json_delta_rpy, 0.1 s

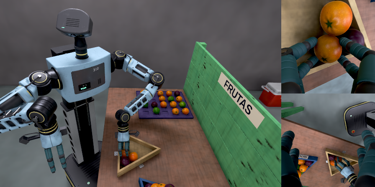R 402 -317 324, 0 0 -100, -96 29 0, 112, tips 19 -66 131, 19 66 131, -19 66 131, -19 -66 131. L 418 14 50, 37 -20 -91, 63 -66 40, 35, tips 19 26 130, 19 -26 131, -19 -26 131, -19 25 131. Base. Camera 891 -398 928, -56 59 -58, 68 73 8

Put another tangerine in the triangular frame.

{"left": {"grip": 0.29, "thumb": {"thumb_x": 0.2, "thumb_y": 4.6, "thumb_z": 1.3}, "index": {"index_x": 0.0, "index_y": -9.9, "index_z": 2.2}, "middle": {"middle_x": 0.0, "middle_y": -10.5, "middle_z": 2.3}, "ring": {"ring_x": 0.0, "ring_y": 7.2, "ring_z": 2.5}}}
